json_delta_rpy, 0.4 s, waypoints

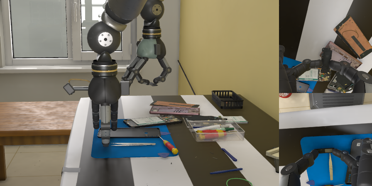R 283 -114 732, 0 0 -100, -5 100 0, 30, tips 0 -25 145, 23 87 141, 0 23 146, -23 79 145. L 418 222 788, 1 0 -100, 95 32 1, 13, tips 0 16 128, 23 -91 138, 0 -14 131, -23 -91 138. Base. Camera 321 -1054 1051, 4 97 -22, 100 -4 0

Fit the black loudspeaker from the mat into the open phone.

{"right": {"position": {"x": 25.3, "y": 71.9, "z": 12.5}, "rotation": {"roll": -0.3, "pitch": 0.0, "yaw": 6.9}, "grip": 0.12, "thumb": {"thumb_x": 0.0, "thumb_y": 12.9, "thumb_z": -4.0}, "index": {"index_x": 0.0, "index_y": 1.2, "index_z": -0.5}, "middle": {"middle_x": 0.0, "middle_y": -18.8, "middle_z": -6.9}, "ring": {"ring_x": 0.0, "ring_y": -1.8, "ring_z": 0.5}}, "left": {"position": {"x": 0.3, "y": 0.8, "z": 0.2}, "rotation": {"roll": 0.2, "pitch": -0.2, "yaw": 0.5}, "grip": 0.00, "thumb": {"thumb_x": 0.0, "thumb_y": -1.9, "thumb_z": -0.1}, "index": {"index_x": 0.0, "index_y": -0.3, "index_z": -0.4}, "middle": {"middle_x": 0.0, "middle_y": 2.1, "middle_z": -1.0}, "ring": {"ring_x": 0.0, "ring_y": 0.3, "ring_z": 0.2}}, "base": {"forward": 0.0, "left": 0.0, "turn_left": -0.1}}
